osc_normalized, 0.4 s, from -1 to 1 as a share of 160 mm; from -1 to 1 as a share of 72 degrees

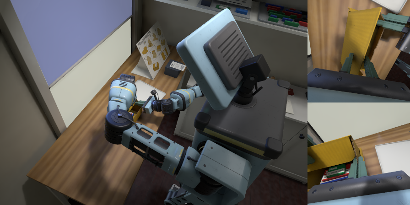R 496 -111 97, 93 7 -35, 7 -100 -3, 2. L 508 0 148, 10 2 -99, -99 -13 -10, 32. Base. Camera 75 561 987, 28 -61 -74, -86 -50 8

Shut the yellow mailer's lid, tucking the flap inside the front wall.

[0.001, 0.000, -0.002, -0.001, 0.003, 0.000, 0.65, 0.000, 0.000, 0.000, 0.000, 0.000, 0.000, 0.44, 0.000, 0.000, 0.000]
